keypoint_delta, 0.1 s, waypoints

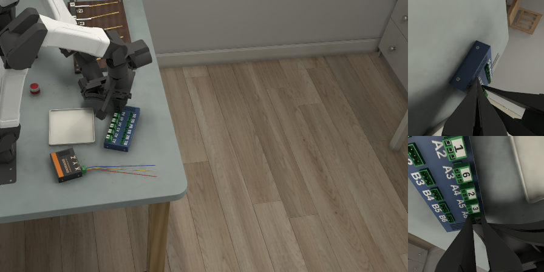R -143 1204 1155, 3 97 26, -99 -1 14, 14. L -136 1216 1186, 47 47 -75, 31 -88 -36, 0. Camera 1248, 7 75 66, 100 -9 0

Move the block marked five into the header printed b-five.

R500498500491500501509500499 L501499501498501498498501498
